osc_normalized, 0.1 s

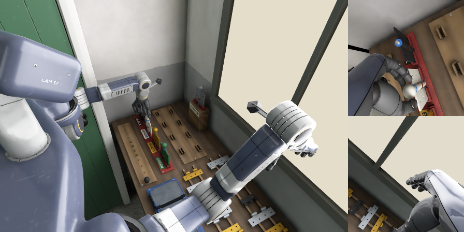R 582 -198 1259, 0 0 -100, 100 0 0, 96, tips 15 -12 123, 21 106 124, 4 106 125, -13 107 122, -28 104 102. L 471 471 988, 4 -41 -91, 10 -91 41, 31, tips 15 -23 125, 24 -70 125, 7 -70 125, -10 -40 66, -22 -39 60. Base. Camera 111 -338 1749, 42 63 -66, 83 -55 0

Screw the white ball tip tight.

[0.000, 0.000, 0.000, 0.000, 0.000, 0.000, -1.00, 0.000, 0.000, 0.000, 0.000, 0.000, 0.000, 0.000, 0.000, 0.000, 0.000, 0.000, 0.000, 0.000, 0.000, 0.000, -0.003, 0.001, 0.001, 0.007, 0.000, 0.206, 0.57, 0.000, -0.006, 0.000, 0.000, 0.006, 0.000, 0.000, 0.006, 0.000, 0.000, 0.000, 0.000, 0.000, 0.000, 0.000, 0.000, 0.000, 0.000]
